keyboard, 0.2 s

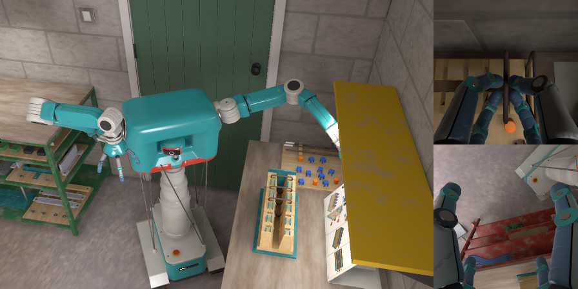R -358 998 1116, 0 100 0, 95 0 33, 126, tips 0 -73 123, 72 0 123, 0 72 123, -72 0 123. L 644 1165 1316, 58 81 -10, 44 -41 -80, 14, tips 0 13 123, 13 0 124, 0 -14 123, -14 0 123. Base. Camera 1287, 1 62 78, 100 -1 0

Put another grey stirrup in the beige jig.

L> d1 f1 x9 thumb 0 -4 0 index -4 0 0 middle 0 4 0 ring 4 0 0
